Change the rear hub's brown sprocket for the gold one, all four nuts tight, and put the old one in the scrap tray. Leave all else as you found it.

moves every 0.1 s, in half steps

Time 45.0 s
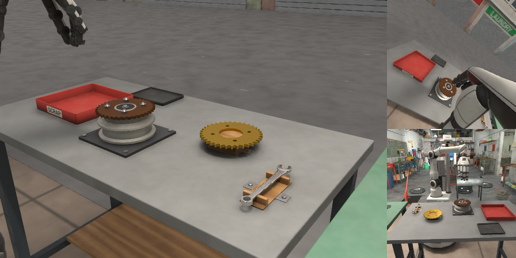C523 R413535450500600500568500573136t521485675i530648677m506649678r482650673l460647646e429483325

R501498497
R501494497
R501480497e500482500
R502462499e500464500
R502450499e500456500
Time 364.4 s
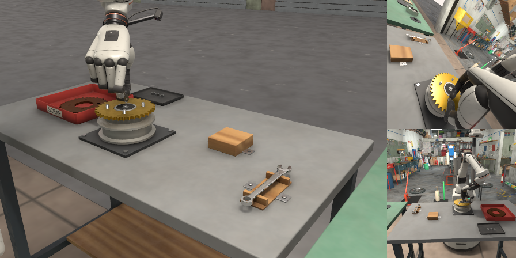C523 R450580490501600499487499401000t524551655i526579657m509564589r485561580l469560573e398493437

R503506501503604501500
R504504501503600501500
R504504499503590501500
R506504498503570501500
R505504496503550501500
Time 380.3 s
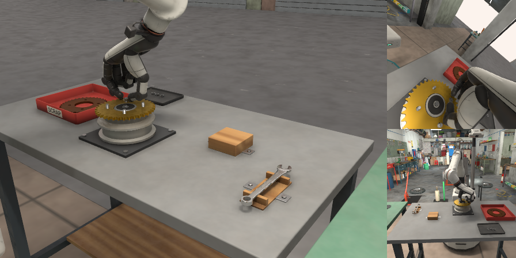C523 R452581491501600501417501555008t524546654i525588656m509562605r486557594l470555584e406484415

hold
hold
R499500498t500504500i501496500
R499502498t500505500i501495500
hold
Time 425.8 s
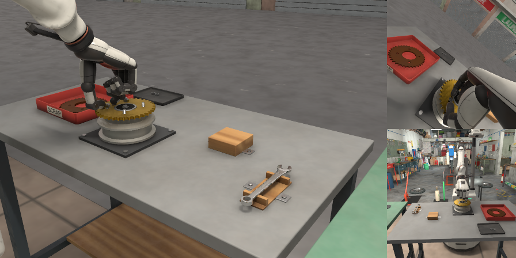C523 R443581477501600500555500583008t524546654i525588657m509561605r486557593l470556584e364470381

R500500500501466502500
R501500502501462502500
R501498502501456502500
R500498500501450502500
R500498500503444501500
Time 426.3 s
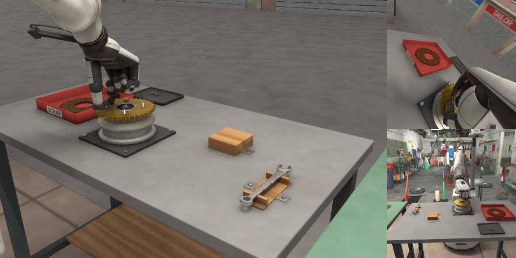C523 R443581477501600500519500598008t524546654i525588657m509561605r486557593l470556584e370470386

R501500502501436502500
R501500502499424503500
R501500502499412503500
R498500501499404504500
R498502501498404505500
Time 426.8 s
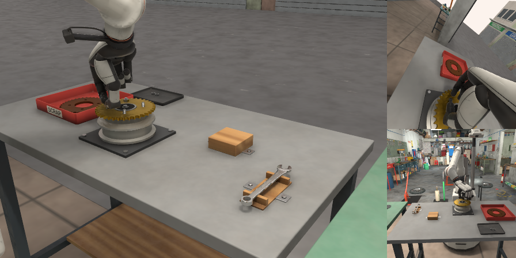C523 R443581478502600501446500584008t524546654i525588657m509561605r486557593l470556584e387473399

R500502500497422503500
R499502498497446503500
R497500497497472503500
hold
hold
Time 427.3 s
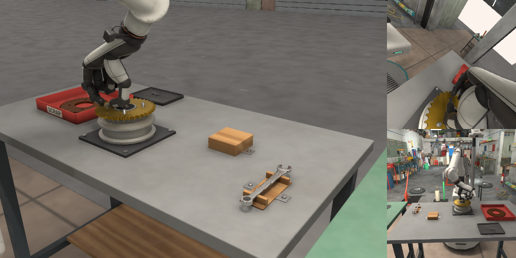C523 R442581479501600501415500553008t524546654i525588657m509561605r486557593l470556584e397477407

hold
hold
R499500498i500498500
R499502498500502500500t500504501i500494500
hold
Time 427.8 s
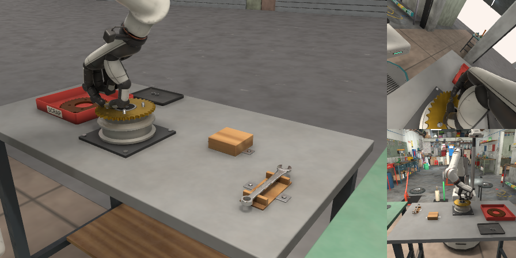C523 R442582478500600500416500554004t524548655i525585657m509561605r486557593l470556584e397478407

Rt500504500i501494499
Rt500503500i501494500
R499498498500504500500t500503500i501494500
R501498497500522500500t500499499i500499499
R501500497500542500500t500501498i500498497m500500499r500500499l500500499
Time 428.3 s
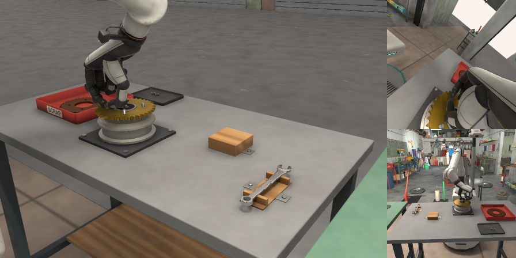C523 R442582479500600500423500563000t524550655i526581657m509561605r486557593l470556584e396477406

R502500495502566499500t501503497i501496496m500500496r500501496l500500496
R502498495502586499500t501505498i501494497m500500495r500500496l501501496
R502496495501592497500i501495498m500500495r500500496l501501496
R501496496501588497500t501505499i501495498m500500495r500500496l501501496
R500496494503580497500m500500496r500500496
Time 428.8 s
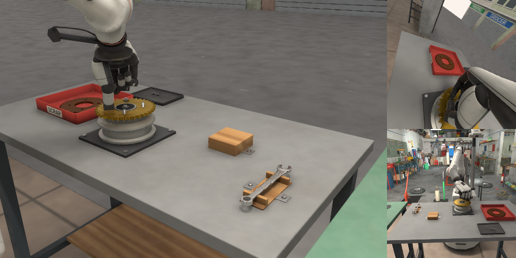C523 R443582478499600499490501599000t524551654i526580656m509562598r486557587l470557578e380471393

R500496494503572497500i501495498m500500496r500501496l500501497
R499498496501562497500m500500496r499501496l500501497
R499498496501552496500m500500496r499501496l500501497
R499498496501544496500m500500496r499501496l500501497
R499498496501540497500
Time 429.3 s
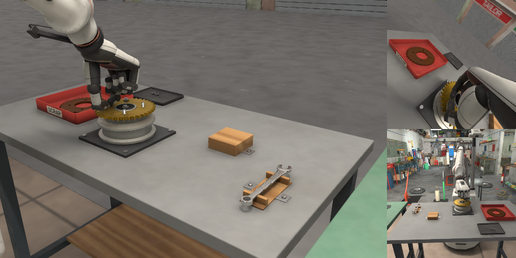C523 R443582477499600500541500591000t525551654i526580656m509562591r486558581l469559574e367470384

R499498498501534497500m500502498r500502498l500501498
R499498498499530498500
R499498498499528498500
R499500498499526498500m500501499r500502499
R499498498499524498500
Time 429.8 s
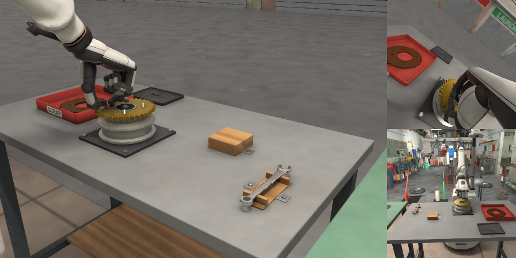C523 R443582477500600501565500576000t525551654i526580656m509564590r486561579l469559572e364470380

R497498499499524498500
R499500498500526500500
R499500498500528500500
R497500499500532500500
R499500498497536499500
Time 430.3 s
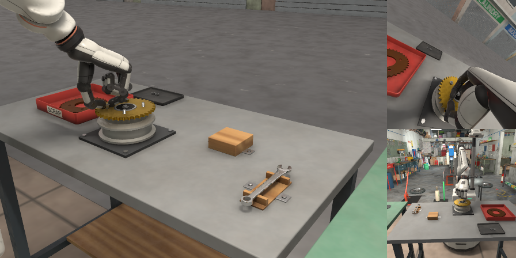C523 R443582477499600501583500556000t524551654i526580656m509564589r486561579l469559572e364470379

R499500498497542499500
R497500499500552500500
R497500497500568500500
R497500499497582499500
R497500499496590499500
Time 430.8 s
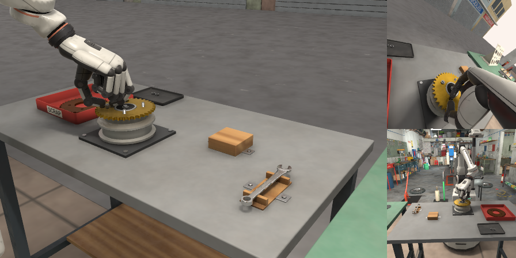C523 R442581477500600502600500505000t524551654i526580656m509564589r486561579l469559572e369470386

R497502499496596501500
R496504501497602503500t501506498i500495498
R496504501497606503500
R496504501497608503500
R496504501497610503500
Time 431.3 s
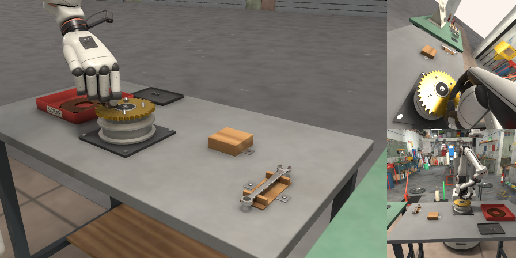C523 R441581477502600502552501415000t524551655i526579657m509564589r486561579l469559572e380475412

R499504503499608503500
R499506503499606504500
R499506503499608504500
R501506502501608504500
R501506502501606504500
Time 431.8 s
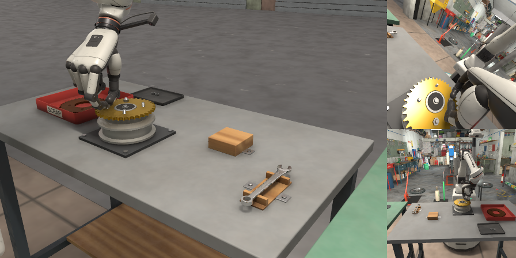C523 R441582478503600500454501411000t524552654i526580657m509564589r486561579l469559572e395485427

R503504501504606505500
R503504501504588505500
R502504499503562503500
R502504499503534503500
hold
